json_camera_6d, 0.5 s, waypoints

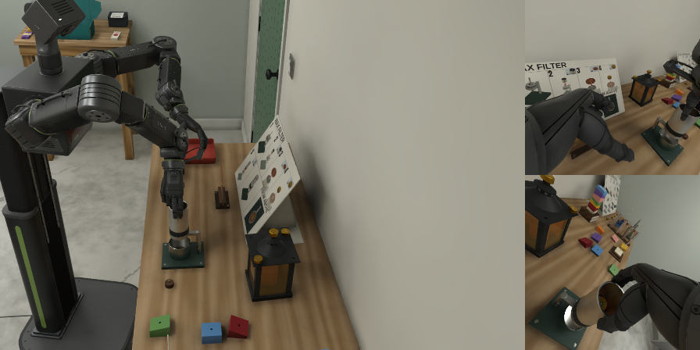R -247 99 1443, -7 83 56, 11 56 -82, 51, tips 8 7 104, 20 70 106, 6 70 106, -8 36 47, -18 35 43. L -241 -92 1619, -11 97 -20, -99 -10 3, 72, tips 13 3 105, 18 -81 106, 3 -82 106, -11 -82 102, -24 -82 89. Base. Camera 1096, 7 -83 -56
{"right": {"position": [-0.247, 0.099, 1.443], "rotation": [0.992, -0.004, 0.129, 0.109, 0.563, -0.819], "gripper": 0.051, "thumb": [0.008, 0.007, 0.104], "index": [0.020, 0.070, 0.106], "middle": [0.006, 0.070, 0.106], "ring": [-0.008, 0.036, 0.047], "little": [-0.018, 0.035, 0.043]}, "left": {"position": [-0.241, -0.092, 1.619], "rotation": [-0.005, -0.199, -0.980, -0.994, -0.104, 0.026], "gripper": 0.072, "thumb": [0.013, 0.003, 0.105], "index": [0.018, -0.081, 0.106], "middle": [0.003, -0.082, 0.106], "ring": [-0.011, -0.082, 0.102], "little": [-0.024, -0.082, 0.089]}, "base": [0.000, 0.000, 0.000]}

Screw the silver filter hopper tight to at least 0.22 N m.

{"right": {"position": [-0.245, 0.077, 1.422], "rotation": [0.993, 0.001, 0.120, 0.099, 0.566, -0.819], "gripper": 0.066, "thumb": [0.011, -0.003, 0.104], "index": [0.019, 0.080, 0.106], "middle": [0.006, 0.080, 0.106], "ring": [-0.008, 0.035, 0.048], "little": [-0.018, 0.034, 0.043]}, "left": {"position": [-0.240, -0.092, 1.619], "rotation": [-0.005, -0.199, -0.980, -0.994, -0.104, 0.026], "gripper": 0.072, "thumb": [0.013, 0.003, 0.105], "index": [0.017, -0.081, 0.106], "middle": [0.003, -0.082, 0.106], "ring": [-0.011, -0.083, 0.102], "little": [-0.023, -0.083, 0.089]}, "base": [0.000, 0.000, -0.001]}
